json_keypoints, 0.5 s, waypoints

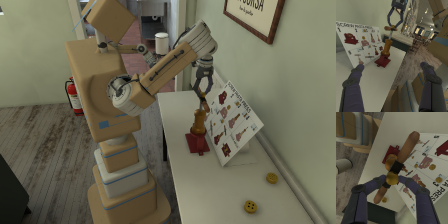R 413 -183 334, 0 0 -100, 100 10 0, 23, tips 0 -20 145, 0 20 146. L 386 181 256, -2 -98 -18, -94 -4 33, 126, tips 0 75 146, 0 -74 147. Base. Camera -142 -888 886, 37 71 -60, 89 -46 0
{"right": {"points": [413.5, -182.8, 454.0, 392.1, -185.3, 334.0, 434.6, -181.1, 334.0], "thumb": [0.0, -19.5, 145.0], "index": [0.0, 19.8, 145.7]}, "left": {"points": [388.0, 298.7, 277.4, 317.2, 177.4, 280.1, 455.0, 183.8, 232.1], "thumb": [0.0, 74.6, 146.0], "index": [0.0, -74.1, 146.5]}, "base": [0.0, 0.0, 0.000]}

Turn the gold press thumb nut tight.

{"right": {"points": [413.4, -183.0, 454.1, 389.3, -184.3, 334.2, 436.9, -182.4, 334.1], "thumb": [0.0, -22.8, 145.1], "index": [0.0, 23.4, 145.9]}, "left": {"points": [387.7, 298.4, 277.6, 316.9, 177.1, 280.1, 454.8, 183.6, 232.2]}}
